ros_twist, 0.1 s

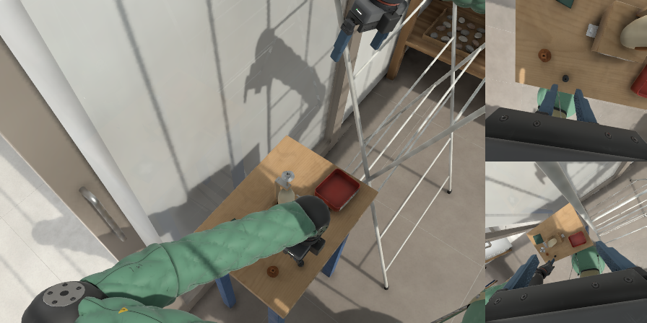R 663 -179 458, 14 22 -97, -14 -96 -24, 110. L 492 119 90, 0 0 -100, 18 -98 0, 32. Camera 266 428 1100, 45 -31 -84, -64 -77 -6

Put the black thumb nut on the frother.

right_twist: {linear: {x: 0.000, y: -0.001, z: 0.000}, angular: {x: 0.00, y: 0.00, z: 0.00}}
right_gripper: {position: 0.110}
left_twist: {linear: {x: 0.001, y: 0.000, z: -0.095}, angular: {x: 0.00, y: 0.00, z: 0.00}}
left_gripper: {position: 0.032}
